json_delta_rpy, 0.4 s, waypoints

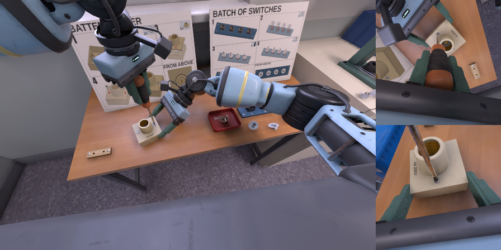R 495 72 26, -32 75 -57, 92 39 -1, 86. L 493 82 180, -1 0 -100, -81 58 1, 29. Camera 224 -9 427, 54 -7 -84, -13 -99 0

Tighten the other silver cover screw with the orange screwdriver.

{"right": {"position": {"x": 0.6, "y": 0.4, "z": 0.5}, "rotation": {"roll": 0.0, "pitch": -0.4, "yaw": 0.0}, "grip": 0.70}, "left": {"position": {"x": 2.7, "y": -0.8, "z": -3.1}, "rotation": {"roll": -0.6, "pitch": -0.4, "yaw": -54.2}, "grip": 0.01}}
